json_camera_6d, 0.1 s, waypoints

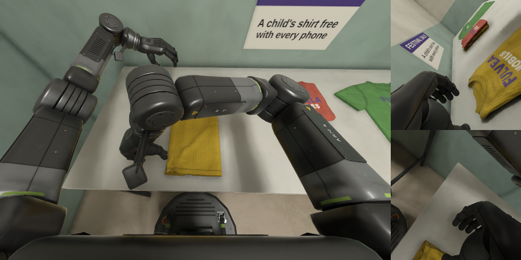R -120 76 364, 21 51 83, -98 8 20, 52, tips 15 13 124, 21 80 125, 4 80 125, -13 81 122, -28 83 109. L -123 -287 585, 34 30 89, -94 18 29, 52, tips 15 -13 124, 21 -80 125, 4 -80 125, -12 -81 122, -28 -83 109. Base. Head 0 50. Camera 459, 0 -52 -85
{"right": {"position": [-0.120, 0.076, 0.364], "rotation": [-0.038, 0.857, -0.515, -0.977, 0.076, 0.200], "gripper": 0.052, "thumb": [0.015, 0.013, 0.124], "index": [0.021, 0.080, 0.125], "middle": [0.004, 0.080, 0.125], "ring": [-0.013, 0.081, 0.122], "little": [-0.028, 0.083, 0.109]}, "left": {"position": [-0.123, -0.287, 0.585], "rotation": [0.072, 0.938, -0.339, -0.939, 0.178, 0.294], "gripper": 0.052, "thumb": [0.015, -0.013, 0.124], "index": [0.021, -0.080, 0.125], "middle": [0.004, -0.080, 0.125], "ring": [-0.012, -0.081, 0.122], "little": [-0.028, -0.083, 0.109]}, "base": [0.000, 0.000, 0.000], "head": [0.002, 0.872]}

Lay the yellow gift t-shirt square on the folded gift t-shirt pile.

{"right": {"position": [-0.118, 0.075, 0.365], "rotation": [-0.035, 0.855, -0.518, -0.978, 0.078, 0.194], "gripper": 0.056, "thumb": [0.015, 0.011, 0.124], "index": [0.021, 0.083, 0.125], "middle": [0.004, 0.083, 0.125], "ring": [-0.013, 0.084, 0.122], "little": [-0.028, 0.086, 0.109]}, "left": {"position": [-0.124, -0.286, 0.583], "rotation": [0.072, 0.938, -0.339, -0.939, 0.178, 0.295], "gripper": 0.056, "thumb": [0.015, -0.010, 0.124], "index": [0.021, -0.083, 0.125], "middle": [0.004, -0.083, 0.125], "ring": [-0.012, -0.083, 0.122], "little": [-0.028, -0.085, 0.109]}, "base": [0.000, 0.000, 0.000], "head": [0.005, 0.872]}
